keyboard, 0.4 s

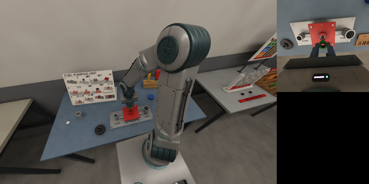R -63 589 382, 0 100 -1, 97 0 25, 27. Base. Camera 759, 0 75 66, 100 0 0

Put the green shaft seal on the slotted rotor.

> f16 x10
